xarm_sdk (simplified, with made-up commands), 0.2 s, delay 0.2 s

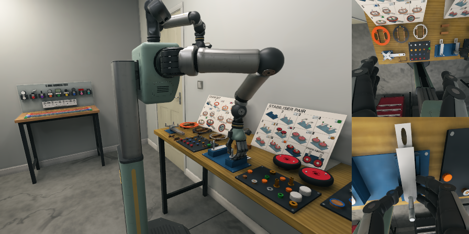R 396 -232 51, -10 -7 -99, 15 -99 5, 25, tips 0 -23 145, 23 19 146, 0 20 147, -23 19 146. L 430 225 529, 0 0 -100, 0 -100 0, 126, tips 0 76 145, 23 -74 147, 0 -74 147, -23 -74 147. Base. Camera -208 -980 495, 34 91 -24, 93 -36 -3
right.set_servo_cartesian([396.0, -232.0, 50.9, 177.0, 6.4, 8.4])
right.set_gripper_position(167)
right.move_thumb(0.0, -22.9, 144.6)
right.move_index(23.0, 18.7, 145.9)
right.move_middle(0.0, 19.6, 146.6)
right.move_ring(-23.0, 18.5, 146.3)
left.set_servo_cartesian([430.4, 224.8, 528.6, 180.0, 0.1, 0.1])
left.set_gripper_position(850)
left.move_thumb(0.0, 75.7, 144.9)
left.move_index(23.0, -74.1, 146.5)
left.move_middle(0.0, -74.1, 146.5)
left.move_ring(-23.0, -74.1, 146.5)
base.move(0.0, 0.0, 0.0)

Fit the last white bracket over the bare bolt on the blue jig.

right.set_servo_cartesian([396.2, -231.7, 49.5, 177.1, 6.5, 8.5])
right.set_gripper_position(196)
right.move_thumb(0.0, -26.4, 144.6)
right.move_index(23.0, 23.5, 146.6)
right.move_middle(0.0, 23.2, 146.5)
right.move_ring(-23.0, 22.6, 146.5)
left.set_servo_cartesian([430.7, 224.7, 528.6, 180.0, 0.1, 0.1])
base.move(0.1, 0.1, 0.0)
